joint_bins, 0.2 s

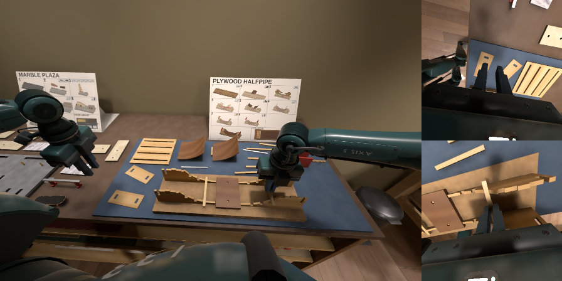R joints 93 30 -107 105 -92 74 64, 423 -94 941, 1 0 -100, 19 -98 0, 7. L joints 65 101 -68 122 92 -85 -57, 303 444 1013, 0 0 -100, 98 19 0, 18. Torso joints 448. Base. Head 15 41. Camera 111 21 1384, 73 19 -66, 25 -97 0

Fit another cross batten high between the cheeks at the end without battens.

127 128 128 128 127 127 128 0 128 128 128 128 128 128 128 42 128 128 128 128 128 128
